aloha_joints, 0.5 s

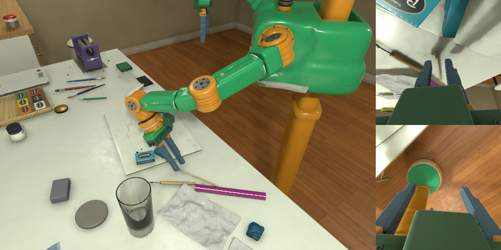R joints 117 42 -85 110 -62 104 -108, 308 -132 258, 0 0 -100, 0 -100 0, 80. L joints 64 40 -76 51 72 -109 -7, 312 330 25, -53 18 -83, -31 -95 -1, 22. Torso joints 737. Camera 166 872 630, 16 -76 -63, -98 -20 -1
[1.126, 0.690, -1.334, 0.889, 1.259, -1.907, -0.124, 0.28, 2.048, 0.729, -1.487, 1.914, -1.090, 1.815, -1.881, 1.00, 0.737]

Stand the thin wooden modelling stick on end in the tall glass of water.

[1.112, 0.652, -1.342, 0.805, 1.246, -1.877, -0.168, 0.28, 2.048, 0.729, -1.487, 1.914, -1.090, 1.815, -1.881, 1.00, 0.737]
